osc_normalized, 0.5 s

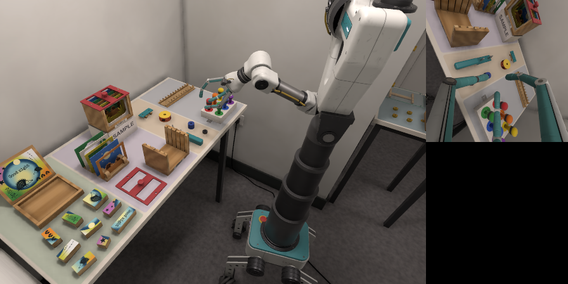R 457 -190 978, 70 -5 -71, 31 -88 36, 46, tips 0 -30 199, 26 15 199, -25 15 199. Base. Camera 215 715 1595, 16 -72 -68, -97 -25 4

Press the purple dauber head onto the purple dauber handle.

[-0.001, -0.005, 0.000, -0.001, 0.000, 0.000, 0.47, 0.000, 0.000, 0.000, 0.000, 0.000, 0.000, 0.000, 0.000, 0.000, -0.400, -0.479, -0.174]
